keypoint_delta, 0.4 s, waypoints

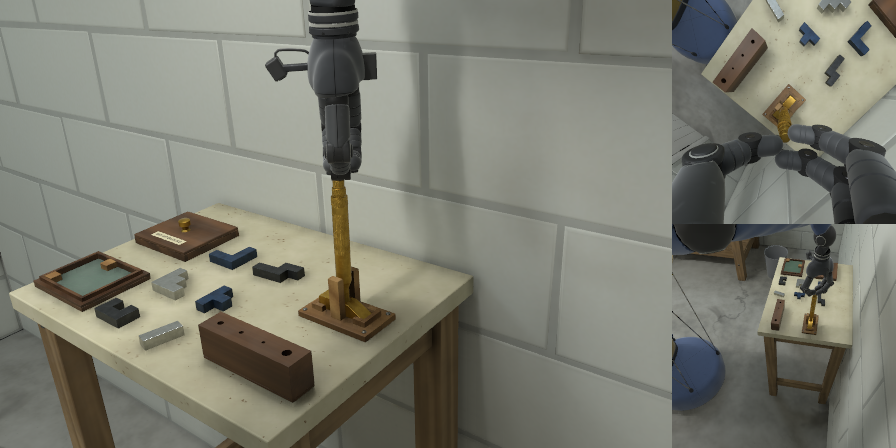R -11 289 827, -1 100 0, 3 0 100, 0, tips 0 -13 159, 15 14 161, -15 1 156. Camera 509, -3 40 92, 100 7 0

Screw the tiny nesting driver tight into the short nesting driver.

R501502499496500499506500498t500512492i500484492m500499499
